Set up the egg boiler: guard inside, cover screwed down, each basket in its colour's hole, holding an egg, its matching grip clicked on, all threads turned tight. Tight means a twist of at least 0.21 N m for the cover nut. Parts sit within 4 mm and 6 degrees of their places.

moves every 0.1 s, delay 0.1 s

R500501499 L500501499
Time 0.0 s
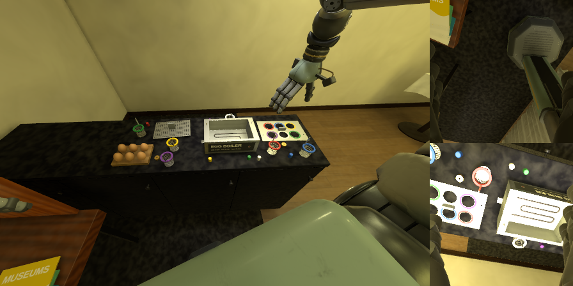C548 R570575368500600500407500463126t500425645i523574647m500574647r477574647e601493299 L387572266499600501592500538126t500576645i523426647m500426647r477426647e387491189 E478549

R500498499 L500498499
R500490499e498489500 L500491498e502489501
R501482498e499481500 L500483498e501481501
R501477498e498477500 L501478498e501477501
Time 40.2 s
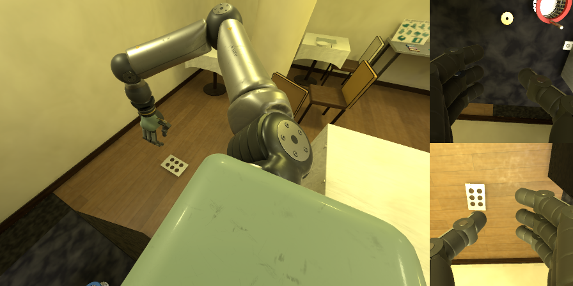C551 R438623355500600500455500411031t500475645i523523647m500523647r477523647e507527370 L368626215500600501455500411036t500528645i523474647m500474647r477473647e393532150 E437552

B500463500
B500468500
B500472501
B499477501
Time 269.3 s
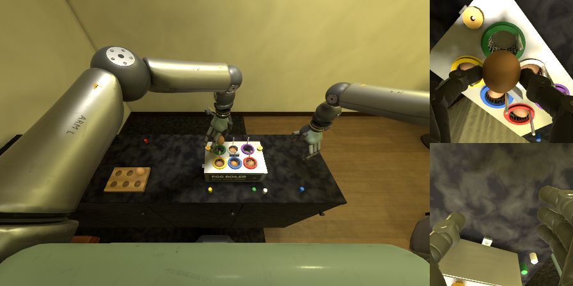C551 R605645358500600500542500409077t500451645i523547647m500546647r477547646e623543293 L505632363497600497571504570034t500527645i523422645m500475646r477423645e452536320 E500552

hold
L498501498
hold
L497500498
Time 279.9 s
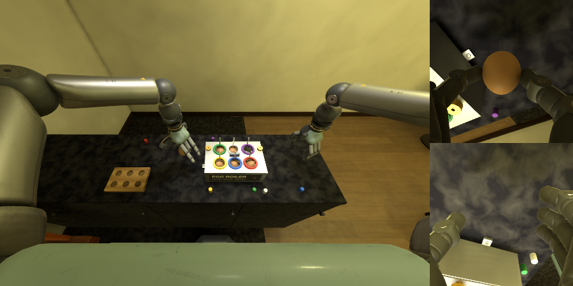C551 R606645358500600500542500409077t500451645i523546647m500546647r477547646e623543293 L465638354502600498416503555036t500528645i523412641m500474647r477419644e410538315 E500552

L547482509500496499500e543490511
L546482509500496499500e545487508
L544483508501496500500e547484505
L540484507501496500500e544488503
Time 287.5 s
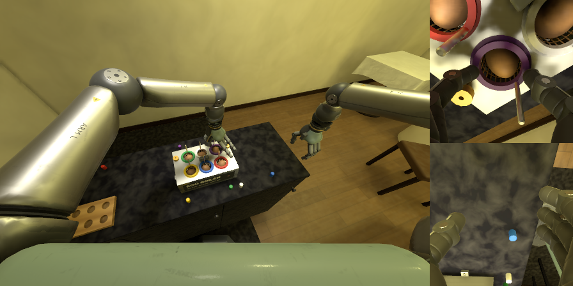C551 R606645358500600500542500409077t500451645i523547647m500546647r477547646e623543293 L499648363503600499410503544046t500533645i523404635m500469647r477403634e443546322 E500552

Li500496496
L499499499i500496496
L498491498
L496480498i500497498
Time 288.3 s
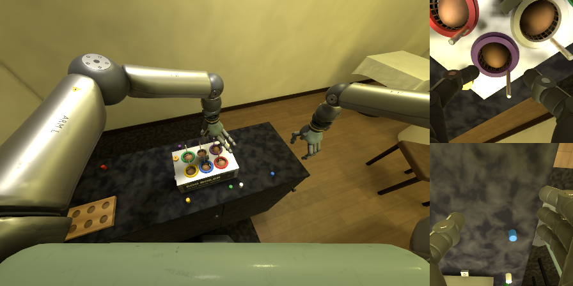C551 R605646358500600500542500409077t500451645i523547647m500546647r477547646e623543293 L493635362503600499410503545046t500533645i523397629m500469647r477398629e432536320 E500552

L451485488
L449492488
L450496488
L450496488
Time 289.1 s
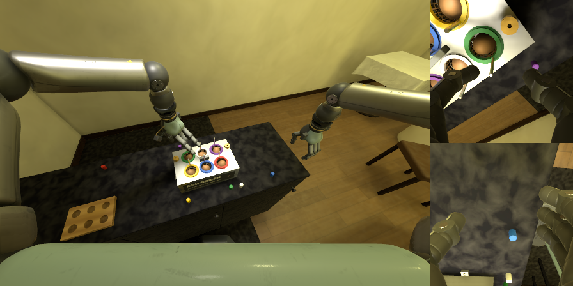C551 R606645358500600500542500409077t500451645i523547647m500546647r477547646e623543293 L451626351501600500411501545046t500533645i523397629m500469647r477398629e394529306 E500552

L459519490
L473527493500500501500
L486527496
L495521498
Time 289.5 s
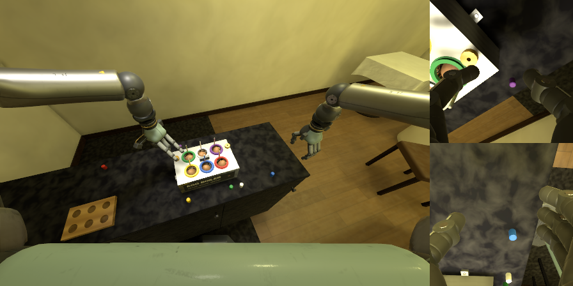C551 R606646358500600500542500409077t500451645i523547647m500546647r477547646e624543294 L435635348500600500411501545046t500533645i523397629m500469647r477398629e387535301 E500552

L499512499
hold
hold
hold
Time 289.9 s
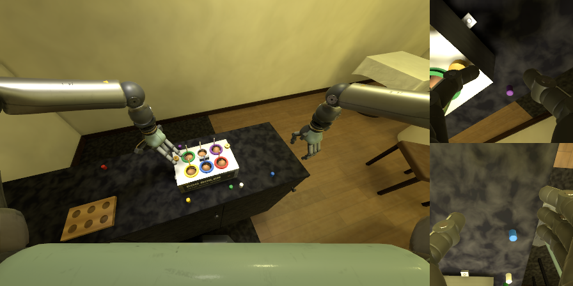C551 R606646358500600500542500409077t500451645i523547647m500546647r477547646e623543293 L434640348500600500411500545046t500533645i523397629m500469647r477398629e386536301 E500552

L499491499501498500500t500499500m500502500
L500480499500495500500t500495500m500505500
L504470498500492500500
L510465496500490500500t500495500m500505500e505481498
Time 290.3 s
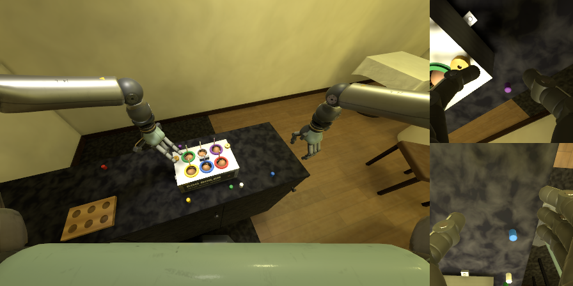C551 R606646358500600500542500409077t500451645i523547647m500546647r477547646e624543293 L435633348500600500408500540042t500531645i523397629m500471647r477398629e386533300 E500552

L524470492500488500500t500499500m500501500e514480504
L538482489500486501500t500496499i500502501m500506498r500501501e525480512
L545497488500486501500t500499500i500501500m500501500r500500499e529488517
L547509488500487500500m500502500e531499520
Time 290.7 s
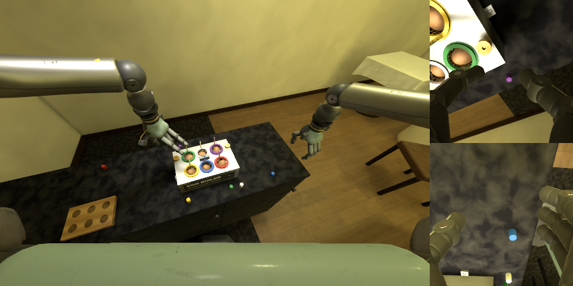C551 R606645358500600500542500409077t500451645i523547647m500546647r477547646e624543294 L447622345500600500402499521033t500527644i523399630m500476646r477398630e394525304 E500552

L547515487500486500500t500496499i500501501m500505499r500501500e531507521
L545516487500486500500t500501500i500498499m500499500r500497498e534510521
L545517487500486499500t500497500i500499500m500504500r500497497e535510519
L545516487500486499500t500500501i500499499m500498501
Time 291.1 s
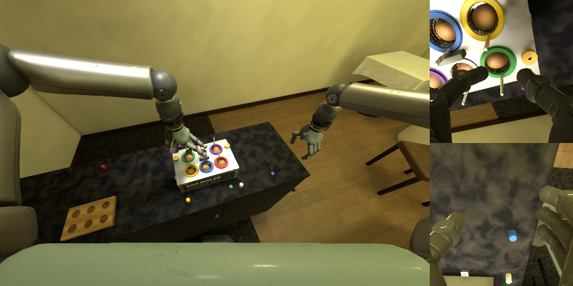C551 R606645358500600500542500409077t500451645i523547647m500546647r477547646e623543293 L468628340499600500400499500030t500526644i523398629m500478646r477401633e409529313 E500552

L546516487500486499500m500498501r500496496
L545516487500486500500r500496496
L545516487500487500500i500497497r500496496
L545516488501487499500i500496496e542514509
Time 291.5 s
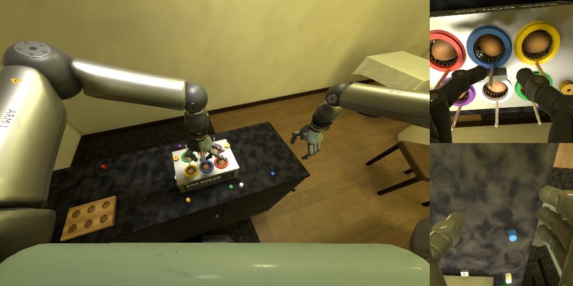C551 R606645358500600500542500409077t500451645i523547647m500546647r477547646e623543293 L489635335499600499402499479032t500526645i523401632m500476647r477402633e427536320 E500552

L545516488501486499500i500496496e543513506
L546517487500486500500e544515504
L545517487500486500500r500496496e545517501
L545518487501486499500e544518498
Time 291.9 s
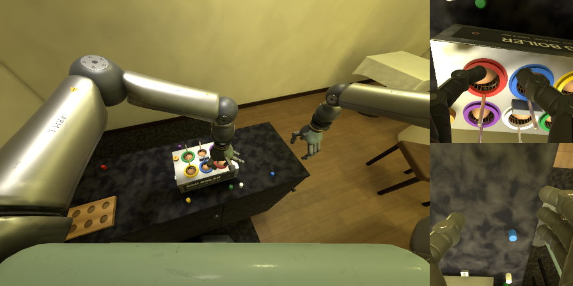C551 R606645358500600500542500409077t500451645i523547647m500546647r477547646e623543293 L510642330499600499409499459032t500526645i523401632m500476647r477402633e446543322 E500552

L542523488501487499500
L538528489500487500500
L528532492501487500500
L518534494501488499500r500496496
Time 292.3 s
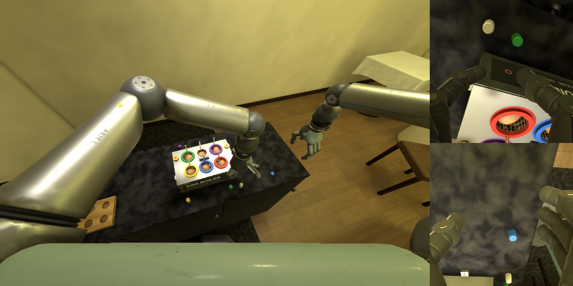C551 R605646358500600500542500409077t500451645i523547647m500546647r477547646e623543294 L528653325499600499420499440032t500526645i523401632m500476647r477403634e463554319 E500552

L508529497501492499500
L503521498500495499500
L500511499
L498504499r500496497
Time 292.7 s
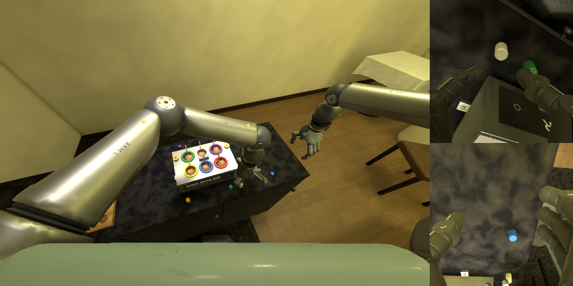C551 R605646358500600500542500409077t500451645i523547647m500546647r477547646e623543293 L532665324500600499427499432032t500526645i523401632m500476647r477403634e467562317 E500552

Li500496496
hold
L499502499r500496496
L500513498
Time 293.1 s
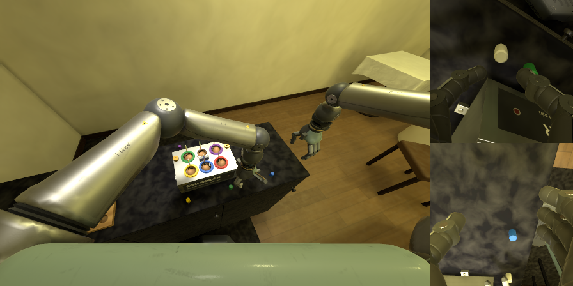C551 R605646358500600500542500409077t500451645i523547647m500546647r477547646e623543294 L532665325500600500427500432032t500526645i523401633m500476647r477400632e466562318 E500552

L500523497t500498500i500496496m500502500e507510496
L499525498501500500500t500495500m500505500
L499523499t500495500m500505500
L499513499t500495500i500496496m500505500
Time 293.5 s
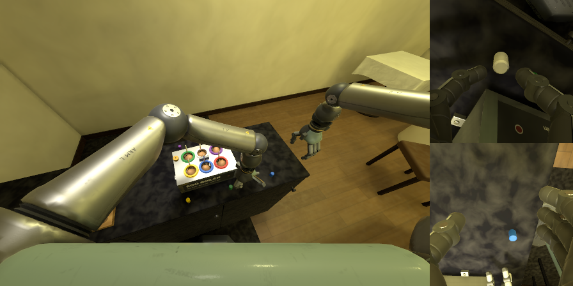C551 R605646358500600500542500409077t500451645i523547647m500546647r477547646e623543293 L532674324500600500427500432027t500523645i523402633m500479647r477401633e469568316 E500552

L499504499t500495500m500505500
Lt500495500m500505500
Lt500495500m500505500
Lt500499500m500502500
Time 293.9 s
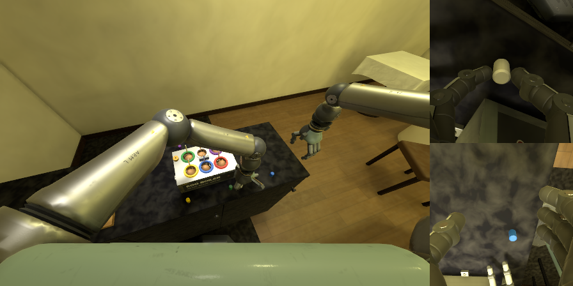C551 R605646358500600500542500409077t500451645i523547647m500546647r477547646e623543294 L532676324500600500427500432016t500518645i523402633m500484647r477401633e469568316 E500552

Lt500495498i500497497m500509496r500497497
Lt500491496i500500499m500516493r500501500
Lt500487495i500503502m500520491r500503503
Lt500488495i500504503r500505504
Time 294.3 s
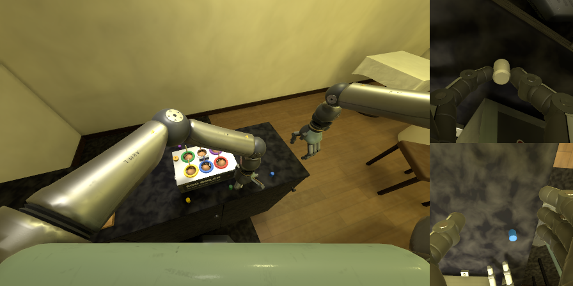C551 R605646358500600500542500409077t500451645i523547647m500546647r477547646e623543293 L532676324500600500427500432014t500517645i523406636m500485646r477405636e469568316 E500552

Lt500487495i500503503r500504503
L499499498i500502501r500504503
L499491499i500501501r500503502
L499482499500498500500i500503502r500503502
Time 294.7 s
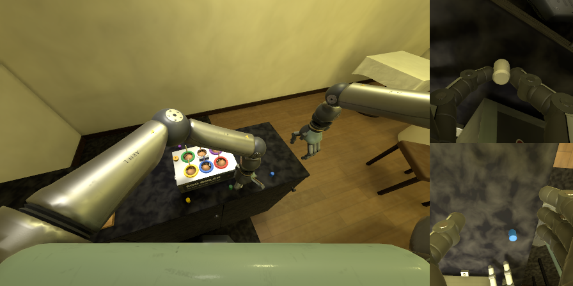C551 R605646358500600500542500409077t500451645i523547647m500546647r477547646e623543293 L532675324500600500427500432013t500517645i523410639m500486646r477409639e469567316 E500552

L499472499500496500500t500488495i500504503
L498463499500495500500i500502501r500502501e493475505
L498456498500494500500
L499451500500493500500i500499499r500502501
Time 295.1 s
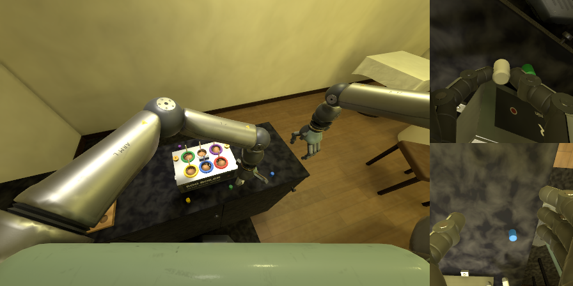C551 R605646358500600500542500409077t500451645i523547647m500546647r477547646e623543293 L532659324500600501432501426013t500516645i523415643m500486646r477412641e465558318 E500552

Re498500502 L495452502500493500500r500503502e494462502
L490453506500493500500e491451501
L481460512499493501500e485456500
L473466518499493500500e478469501
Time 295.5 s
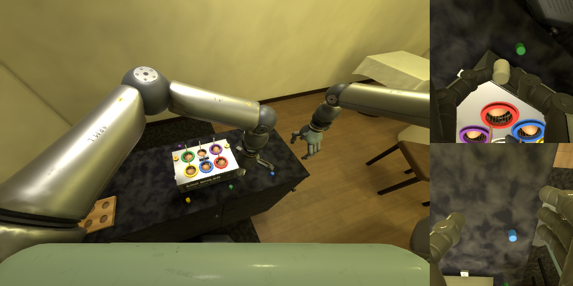C551 R605646358500600500542500409077t500451645i523547647m500546647r477547646e622542294 L528638327500600501441500420013t500516645i523416643m500486646r477415642e460540319 E500552

L465476524500493500500r500499499
L461485528500493500500
L460491530500493500500
L460493529500493500500r500502501e473487499
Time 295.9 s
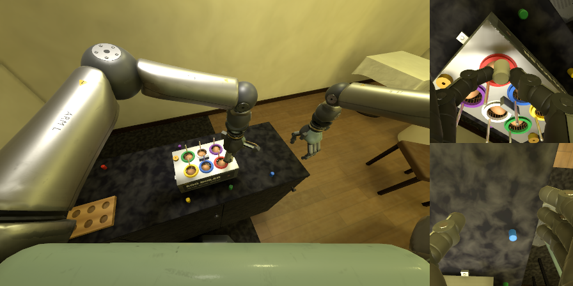C551 R605645358500600500542500409077t500451645i523547647m500546647r477547646e623542293 L512630339500600500450501414013t500516645i523416643m500486646r477414642e445534320 E500552

L460493528500493501500e477483497
L460493529500493501500r500503502e478488497
L461494529500493500500e476493497
L461495528500493500500e479495497
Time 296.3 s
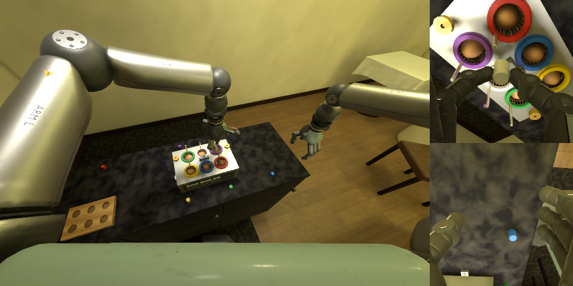C551 R606646358500600500542500409077t500451645i523547647m500546647r477547646e623543293 L495627352500600500459500409013t500516645i523416643m500486646r477417643e434529319 E500552

L462496527500493500500
L465498524500493500500r500499499
L475503517501495500500
L483507511501497500500
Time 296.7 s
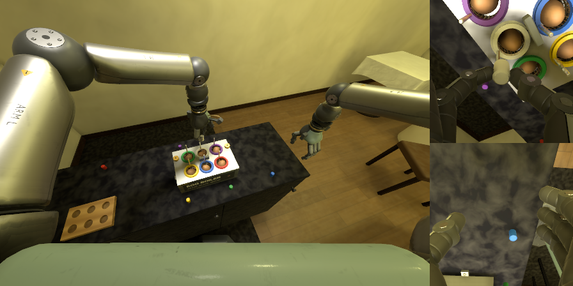C551 R606645358500600500542500409077t500451645i523547647m500546647r477547646e623542293 L481626363500600500469500405013t500516645i523416643m500486646r477417643e427529318 E500552

L492505504r500502501
L497502500
hold
hold
hold
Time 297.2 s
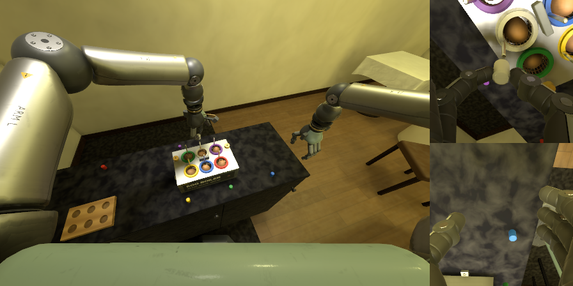C551 R606646358500600500542500409077t500451645i523547647m500546647r477547646e623543293 L479627364500600500469500405013t500516645i523416643m500486646r477419644e426530318 E500552

L500507497501499499500
L500512495502499499500
L499513495501500499500
L499510498
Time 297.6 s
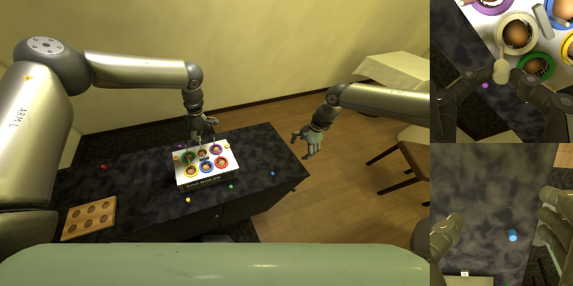C551 R606645358500600500542500409077t500451645i523547647m500546647r477547646e623542293 L479631363501600502470502405013t500516645i523416643m500486646r477419644e424533318 E500552

L500509499
L500508498
L499505498
hold
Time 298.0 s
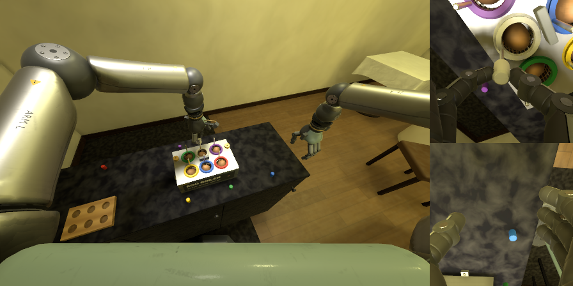C551 R606646358500600500542500409077t500451645i523547647m500546647r477547646e623542293 L479634363501600502470502405013t500516645i523416643m500486646r477419644e424535319 E500552

hold
L498504498t500484493i500494496m500524489
L498507498t500474487i500493496m500538477r500499499
L499508498t500467481i500494496m500546466
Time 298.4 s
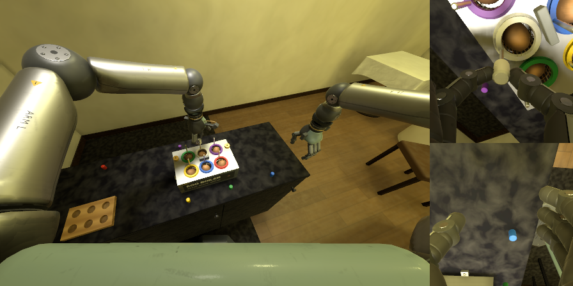C551 R606645358500600500542500409077t500451645i523547647m500546647r477547646e623543293 L479635363501600502470502405012t500516644i523414642m500486646r477419644e424535319 E500552

L499508498t500468480i500496497m500546465r500501500
L499511498i500499499r500503501
L498513498t500469481i500503502
L498515498i500505503r500502501
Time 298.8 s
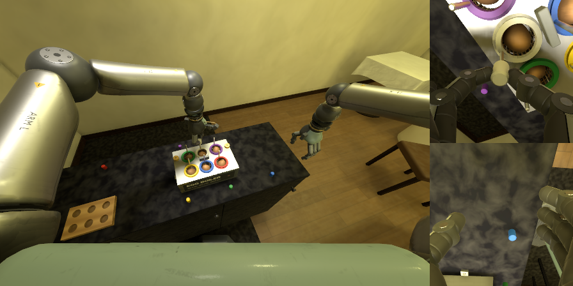C551 R606645359500600500542500409077t500451645i523547647m500546647r477547646e623543294 L479636364501600503470503405011t500514643i523411640m500485646r477421644e424536320 E500552

L498516498
L498516497
L498515498e504503501
L499508499t500471483i500502501r500501500
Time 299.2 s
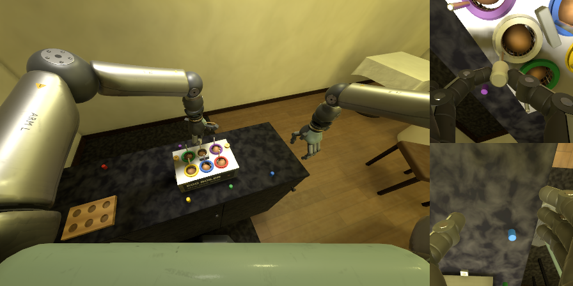C551 R606646359500600500542500409077t500451645i523547647m500546647r477547646e623543295 L479637365502600503470503405011t500513642i523415642m500485645r477422645e424536321 E500552

L499502500
L499500500
L499500499
hold
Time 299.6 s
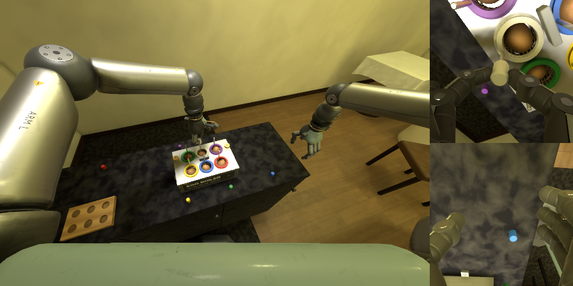C551 R606645358500600500542500409077t500451645i523547647m500546647r477547646e623542293 L479636364501600502470502405011t500514643i523417643m500485645r477423645e425535319 E500552

Li500502501
hold
hold
L499499498502502499500
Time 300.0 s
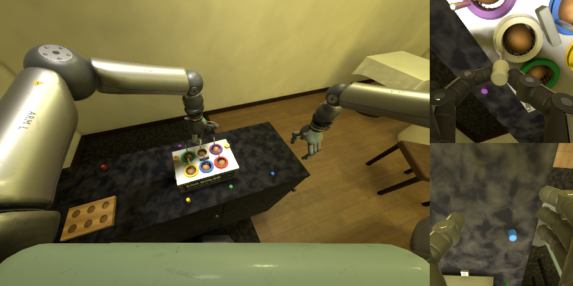C551 R606645358500600500542500409077t500451645i523547647m500546647r477547646e623542293 L479636364501600502470502405011t500514643i523418644m500485645r477423645e425535319 E500552

L500496498503503498500
L499494498504503498500
L499493498504503498500
L499490497503503498500
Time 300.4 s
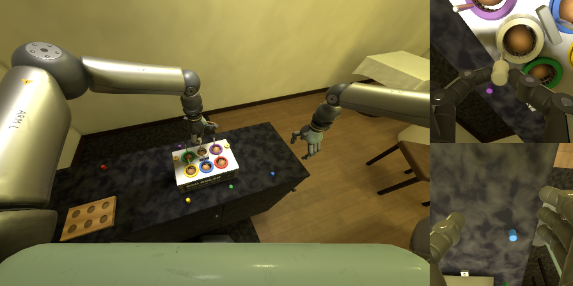C551 R606645358500600500542500409077t500451645i523547647m500546647r477547646e623542293 L480633363504600507466508406011t500514643i523419644m500485645r477423645e421533318 E500552

L499486498
L499484499501501499500
L499485499
L499491499500500500500
